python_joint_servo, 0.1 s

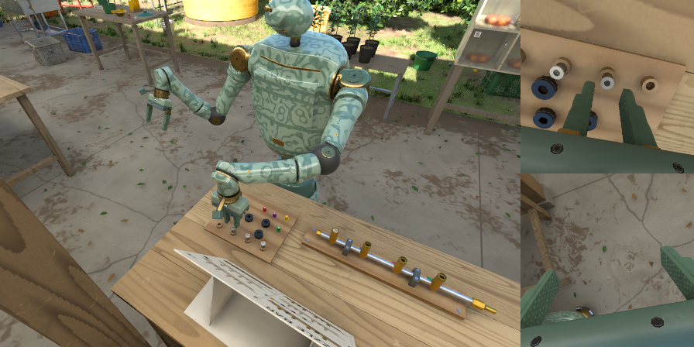R joints 23 19 44 118 132 165 77, 409 -501 143, 48 0 -88, 0 -100 0, 110. L joints 78 15 -74 64 103 -110 88, 583 109 75, 0 0 -100, 11 -99 0, 28. Torso joints 312. Base. Camera 967 521 791, -59 -45 -67, -60 80 0
right.servo_j([0.397, 0.332, 0.767, 2.064, 2.305, 2.873, 1.337])
right.gripper.move(0.110)
left.servo_j([1.357, 0.269, -1.286, 1.125, 1.804, -1.925, 1.540])
left.gripper.move(0.028)
torso.move(0.312)
base.move(0.000, 0.000, 0.000)

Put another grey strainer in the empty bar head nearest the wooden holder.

left.servo_j([1.339, 0.262, -1.286, 1.106, 1.778, -1.899, 1.517])
